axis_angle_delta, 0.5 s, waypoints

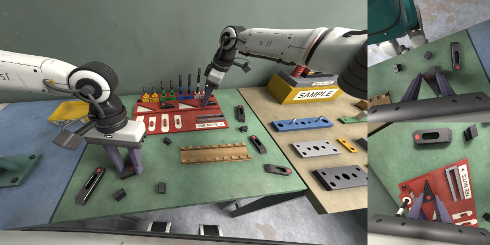R 611 -72 36, 7 20 -98, -94 35 0, 35. L 286 173 27, -21 1 -98, 7 100 0, 46. Base. Head 3 48. Camera 149 4 394, 67 3 -74, 5 -100 0

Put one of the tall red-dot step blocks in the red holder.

right position: 0.0 0.0 0.2; rotation: -0.82 -0.56 0.08 0.1; gripper: 4.5
left position: 0.0 0.0 0.2; rotation: 0.87 -0.48 -0.06 0.3; gripper: 3.6
base: 0.0 0.0 0.0
head: -0.1 0.0
